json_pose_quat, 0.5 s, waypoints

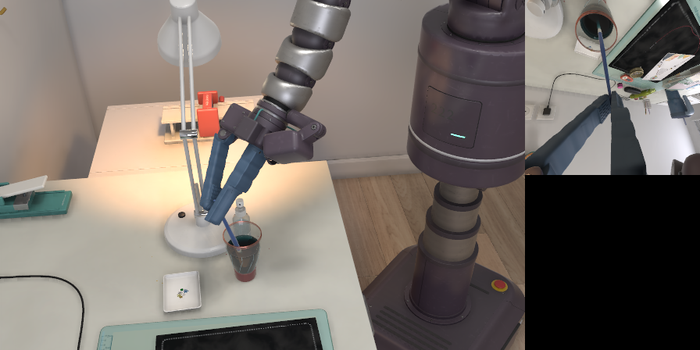R 731 -135 209, 74 -6 -66, 4 100 -5, 3. Camera 1233 450 863, -59 -54 -60, -66 75 -4
{"arm": {"position": [0.731, -0.135, 0.209], "rotation": [0.408, 0.007, 0.912, -0.032], "gripper": 0.003}}

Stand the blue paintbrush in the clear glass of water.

{"arm": {"position": [0.733, -0.135, 0.209], "gripper": 0.027}}
